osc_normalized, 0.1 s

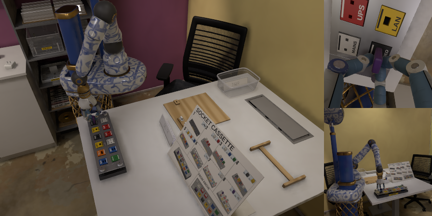R -6 -323 79, 6 -2 -100, -97 -24 -6, 7, tips 0 -14 147, 8 6 143, -6 8 143. Base. Camera 489 -1253 962, -10 76 -64, 99 11 -2

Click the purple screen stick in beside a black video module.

[0.000, 0.002, -0.005, 0.000, 0.000, 0.000, 1.00, 0.000, 0.000, 0.000, 0.000, 0.000, 0.000, 0.000, 0.000, 0.000, 0.000, 0.000, 0.000]
